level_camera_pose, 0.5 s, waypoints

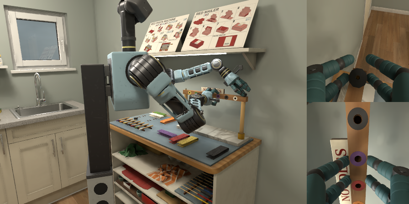R 373 221 1237, 70 -1 71, 1 100 1, 21, tips 19 -18 131, 19 19 131, -19 19 131, -19 -18 130. L 509 180 1114, 62 66 -42, -57 1 -82, 17, tips 19 20 129, 19 -13 127, -19 -22 130, -19 22 130. Base. Camera 1368, 0 20 98, 100 2 0
R593555559570499571501600501021t500500500i500500500m500500500r500500500 L627545529562566458443501418017t500500500i500500500m500500500r500500500 B500500500

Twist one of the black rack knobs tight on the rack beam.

R594556559570499571501600500006t500530485i500455468m500455469r500546459 L628545531568565535546500411044t500511502i500484504m500493501r500507501
